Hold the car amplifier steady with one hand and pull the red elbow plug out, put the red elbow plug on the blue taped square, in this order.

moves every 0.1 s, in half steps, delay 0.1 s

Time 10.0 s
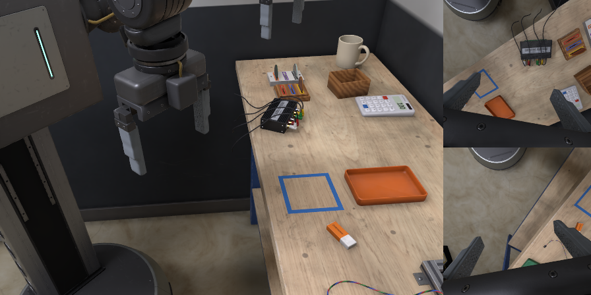C538 R481583356500600500567500574110e415501344 L533579458500600500567500574110e486492500

hold
R500504500 L500504500
R500518500e500518500 L500518500e500518500
R500536500e500536500 L500536500e500536500
R498550500e500548498 L500550500e502550500
R500554500e501550496 L500554498e504550501
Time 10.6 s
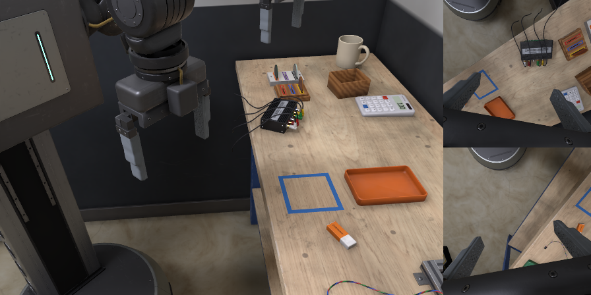C538 R481588356500600500567500574110e416506344 L533584458500600500567500574110e486498500

R500552500e500548498 L498552500e504548501
R500548500e500546498 L498548500e502546500
R498542500e500544500 L498542500e500544500
R498538500e498542500 L500538500e498542500
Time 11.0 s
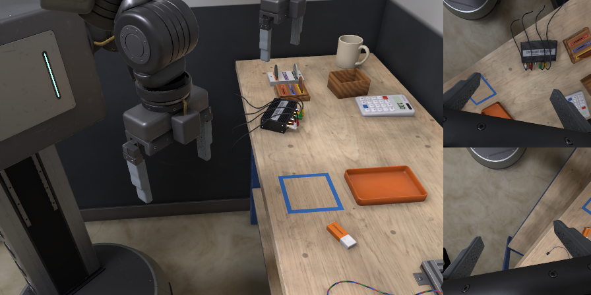C538 R481597356500600500567500574110e416514344 L533593458500600500567500574110e487505500

R500530500e495538505 L500528500e492538498
L500514500
hold
hold
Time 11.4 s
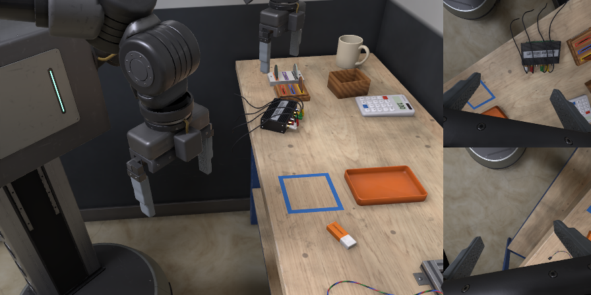C538 R481604356500600500567500574110e415521344 L533600458500600500567500574110e486512500

R498502500
hold
L500502500
L501504504498506500500
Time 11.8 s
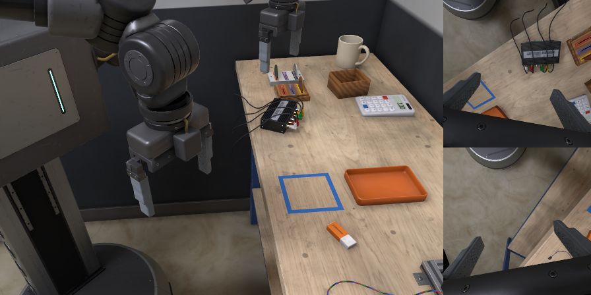C538 R481603356500600500567500574110e415521344 L533599458500600500567500574110e486512500

L503508513496512499495e510522527
L507512520494522499500e510532542
L511518530492530498492
L514522534490536498500
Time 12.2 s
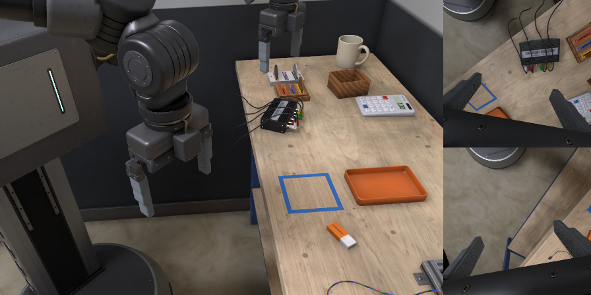C538 R480603356500600500567500574110e415521344 L533601460500600498572501569106e487516504

L514522534488538497497
L512522536488538497500
L512522536490538498496
L514522536490538498500
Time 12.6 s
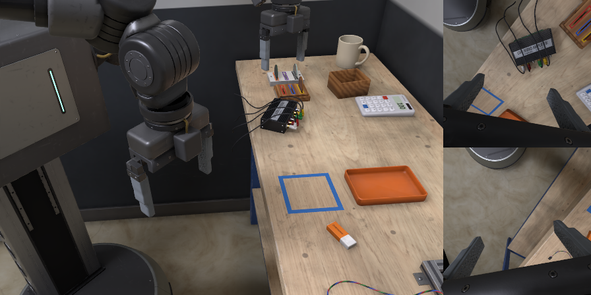C538 R481603356500600500567500574110e415521344 L536605467500599490587505548099e487521513

L514522536490538498497
L512522536488538497500
L512522536488538497497
L512522536488538497500
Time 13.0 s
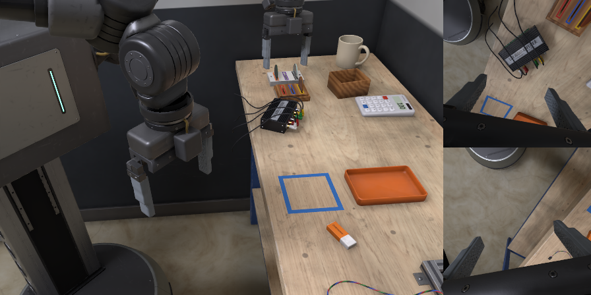C538 R481603356500600500567500574110e415521344 L539610475498598481598506520089e486528520

L514520536490538498497
L514522536491538496500
L512522536491540496497
L511526538488538497500
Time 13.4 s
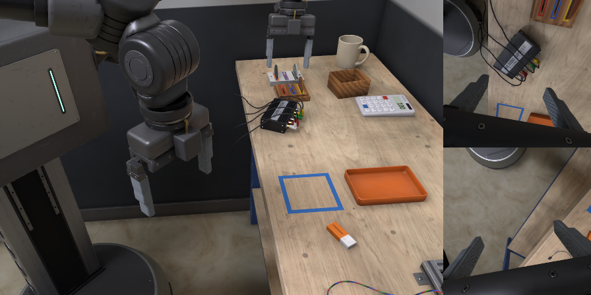C538 R481603356500600500567500574110e415521344 L542614481494597476600505496086e487530522

L511534540490538498500
L513550540490534498500
L513564540492530498500
L512566536494524499500
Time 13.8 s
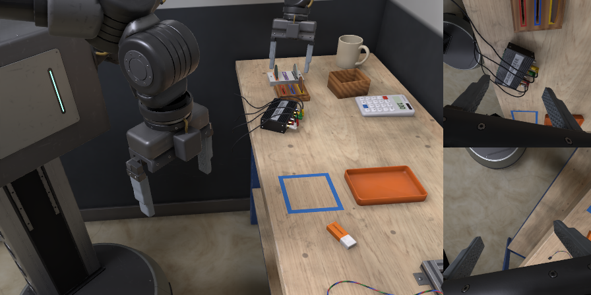C538 R481603356500600500567500574110e415521344 L544621489489595471595502470083e490533522

L510556527496518499500
L504534516496510499500
L501514506
L500502502500502498500
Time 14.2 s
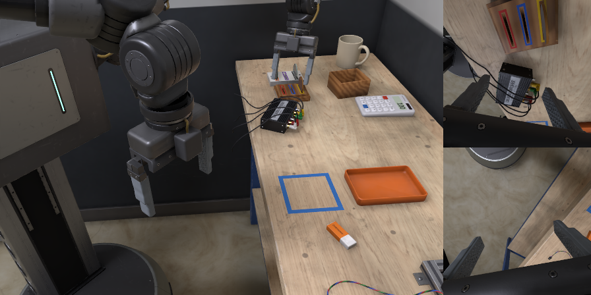C538 R481603356500600500567500574110e415521344 L546632495485594469591500458083e495540522

hold
hold
L496516491
L492534482
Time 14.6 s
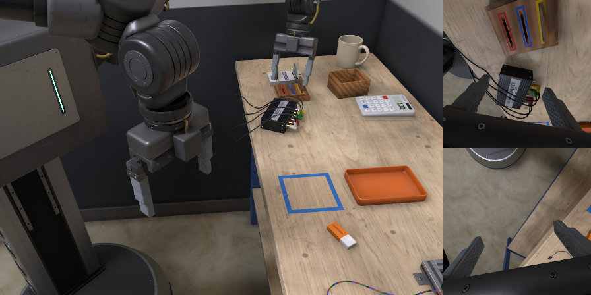C538 R481603356500600500567500574110e415521344 L546632495485594469590500457083e495540522

L488546474
L490544475
L491538477
L492530484
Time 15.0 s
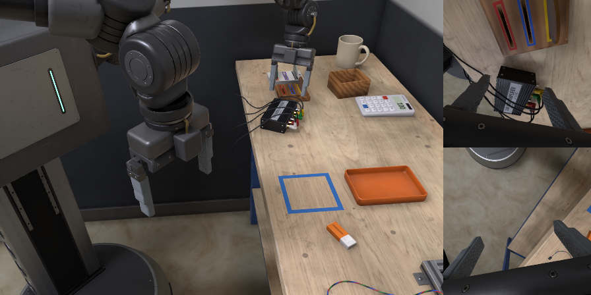C538 R481603356500600500567500574110e415521344 L544641491485594469590500457083e497546524

L493526486e506512499
L493522488
L496514493
hold
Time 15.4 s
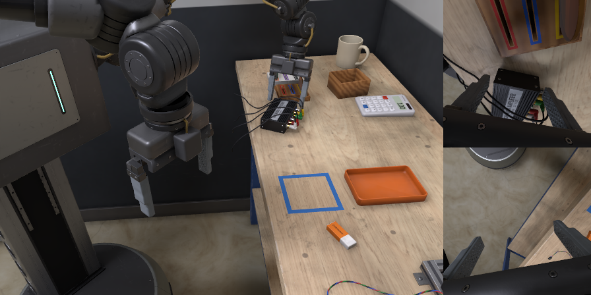C538 R481603356500600500567500574110e415521344 L543646488485594469590500457083e498548524

L500500500
L500500500500500500483
hold
hold
hold
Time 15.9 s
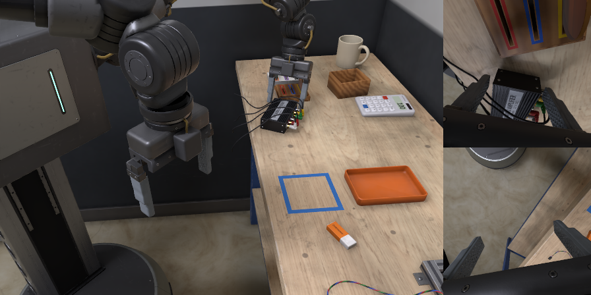C538 R481603356500600500567500574110e415521344 L543647488485594469590500457074e498548524

hold
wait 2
L498498500500500500490
hold
hold
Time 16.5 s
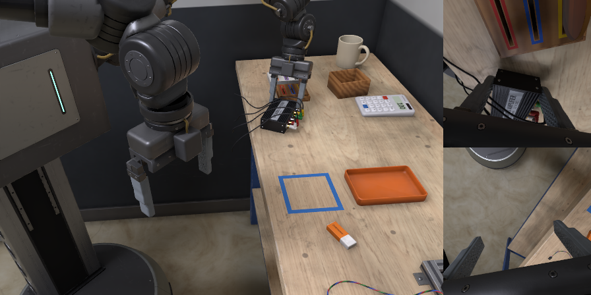C538 R481603356500600500567500574110e415521344 L543647488485594469590500457070e498548524

hold
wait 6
R502502509506506499500 L499498479500506500500
R506506518513514499497 L498498456500514500500
R511510530518522500500 L499498430500522500500
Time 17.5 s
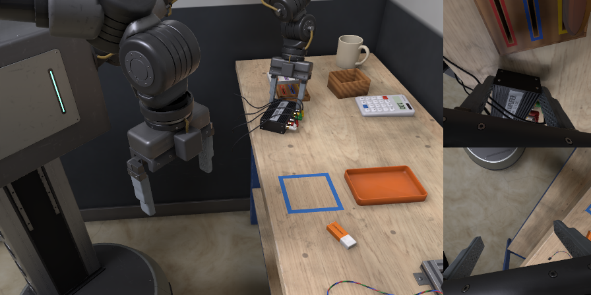C538 R481604358500600503570497572106e416522343 L543646484484594470588500453070e499548523

R514512534523526499500 L500498416500524500500
R517512541525530500500 L501498403500526500500
R516514543525530500496 L500498401498528500500
R516514543525530500500 L500498401498528500500
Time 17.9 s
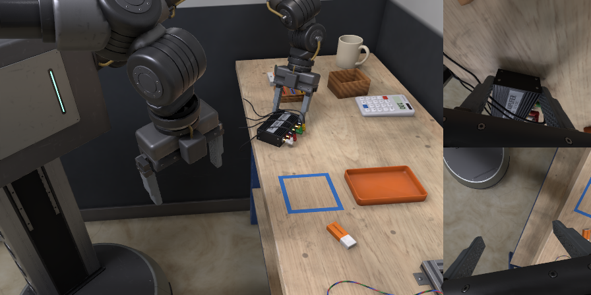C538 R484606366502598519582487555103e418528336 L543646466479594474579500438070e507547512

R516514543527530498500 L499498403498528500500
R516512543527532498500 L498498409500526500500
R517512541527532498495 L498498417500524502500
R518512544527530498500 L498498434500518502500
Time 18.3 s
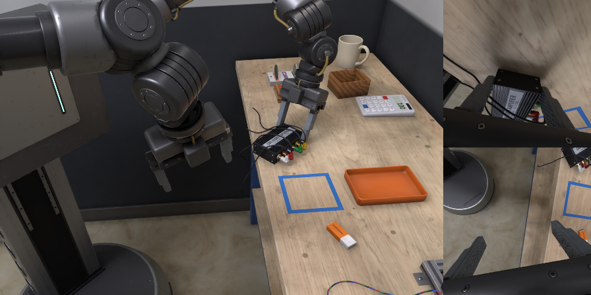C538 R488609374509593534592479534098e420536327 L542646449474594478566501425070e514545496

R518512544527530498500 L499498452498512500514
R518510544525530500500 L499498477498506500500
R518508544525530500496 L500498492
R518510544525530498500
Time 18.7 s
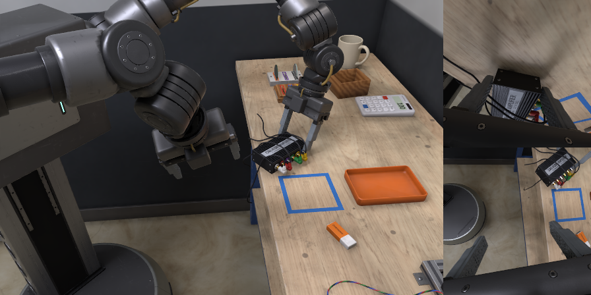C538 R492611383518586547596475510094e422546320 L542646442473594479562500421084e516544490

R519512542527532498500 L501496502
R519510540527532498500 L508480508
R519510540527530498496 L516458512500502500488
R519508540525530498500 L516438500500506500500
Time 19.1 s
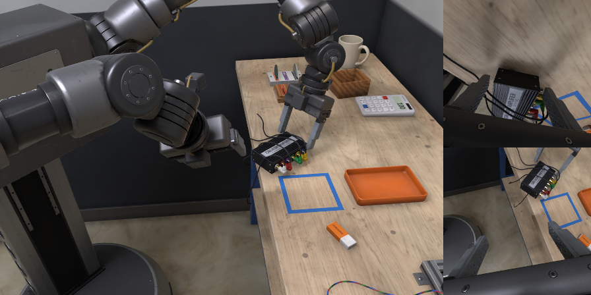C538 R496613391530576557595474484090e423557315 L544643443473594479562500421084e515542491

R519510540525530498500 L511430480500512500465
R519510540527532498500 L498436448500522498500
R520510538527532500495 L486452424500528498470
R518508537527530500500 L478482412502530499500
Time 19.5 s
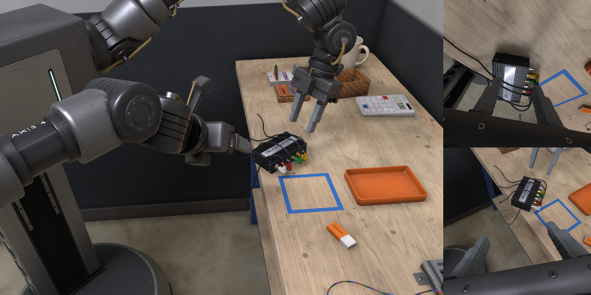C538 R499615398542567561590478463085e424566313 L545631437472594482553499415042e513536486

R520510538525530498500 L481508419502528500483
R520516538525530498500 L485522437500524500500
R521522540525530498500 L489520452500518500500e516516461
R522540543525530500500 L494510476
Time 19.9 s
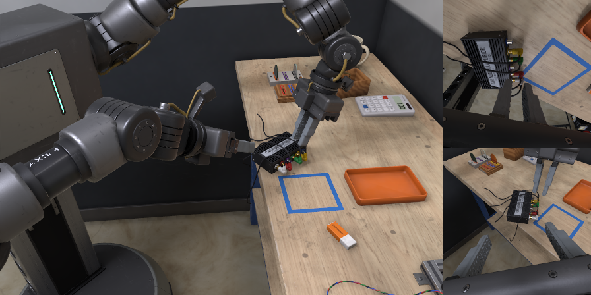C538 R504618405555556562580486441085e426577313 L541633422470595488537500407018e515534470

R524560545523528499500
R524578543521526499500 L500500500498500500500
R523580539519522498500 L500500500
R519568530515518499500
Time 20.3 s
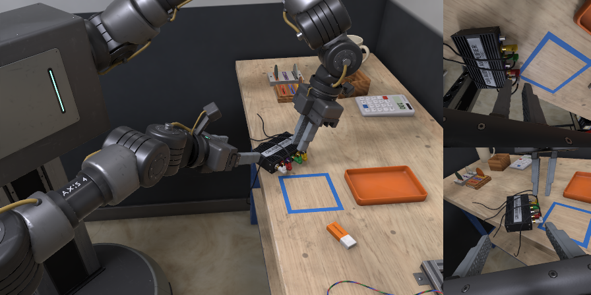C538 R509632415568545558566497425085e429599320 L540633420469595489534500406018e516535468

R513550522511512499500
R507526512
hold
hold
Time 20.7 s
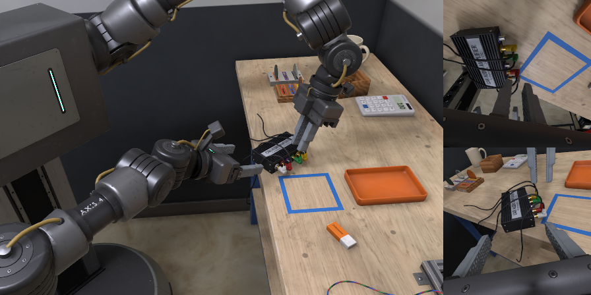C538 R511639418571542556562500421085e429607324 L540633420469595489534500406018e516535469

hold
hold
R514508512
R527516523
R536522531
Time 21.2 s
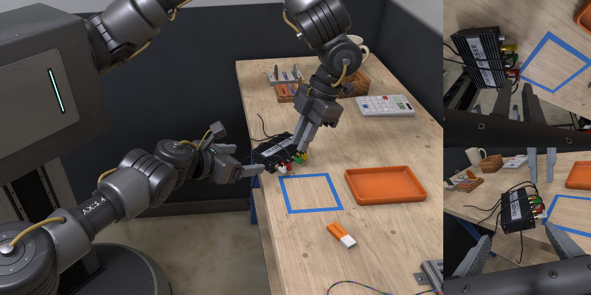C538 R514640420571542556562500422085e430608327 L540633420469595489534500406018e516535469

R536522529
R531518524
R524514518
R521510515
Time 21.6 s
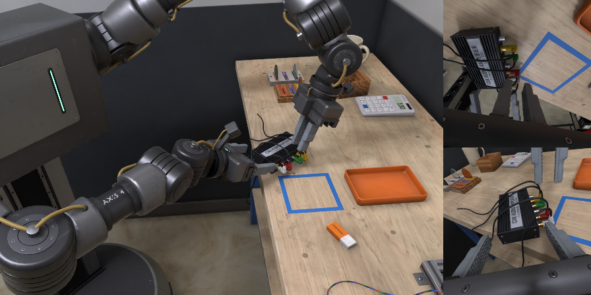C538 R520644425571542557562500422085e432609333 L540633420469595489534500406018e516535469

R517510515
R512506509
hold
R500500500
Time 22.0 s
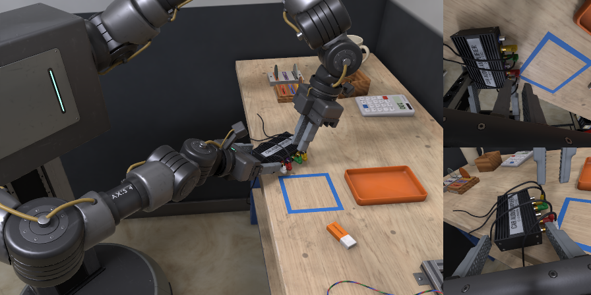C538 R523645427571542556562500422085e434610338 L540633420469595489534500406018e516535469

R498500500500502500481
hold
R500498502500500500500
hold
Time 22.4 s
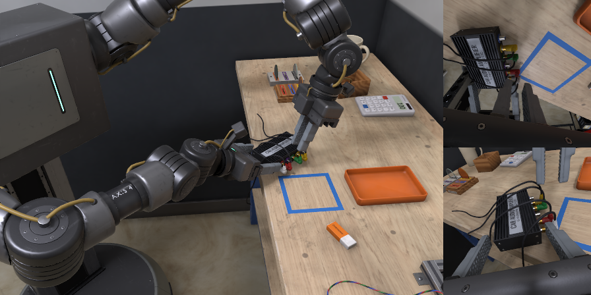C538 R523645427571542556562500421071e434610338 L540633420469595489534500406018e516535469

hold
hold
R498500500500500500490
R498500500500500500490
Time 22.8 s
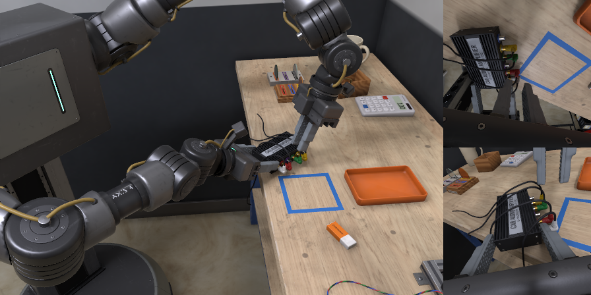C538 R523645427571542556562500421069e434610338 L540633420469595489534500406018e516535469

R498500500500500500490
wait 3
R500500500
hold
hold
L492520498
L487538495
L483548494
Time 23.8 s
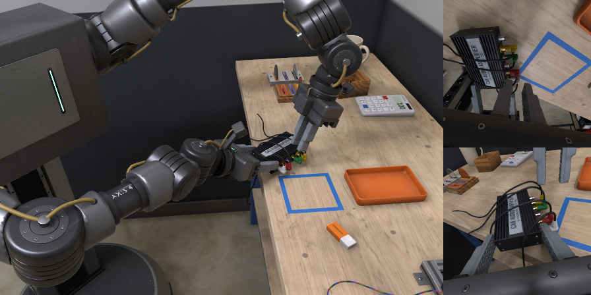C538 R523645427571542556562500421069e434610338 L540634420470595489534500406018e517536469

L485542494
L486534497
L490526498
L493520496
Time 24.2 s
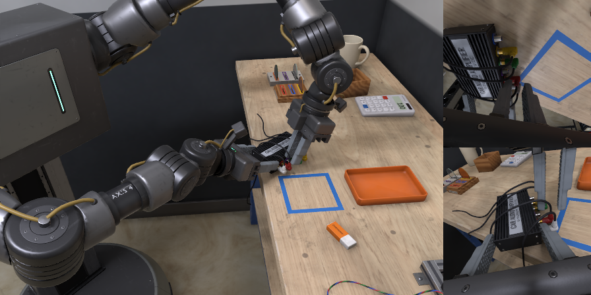C538 R523645427571542556562500421069e434610338 L537644419469595489534500406018e519541468

L495518497
L496512499
hold
hold
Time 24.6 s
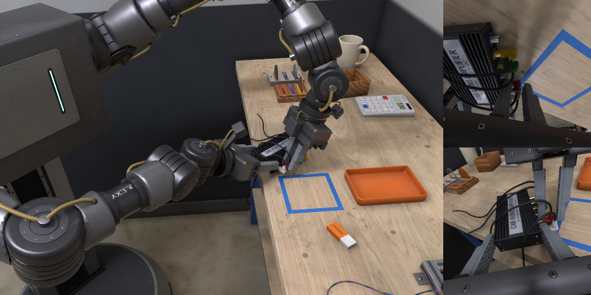C538 R523645427571542556562500421069e434610338 L536647419469595489534500406018e520542468

L498500500500500500483
hold
hold
hold
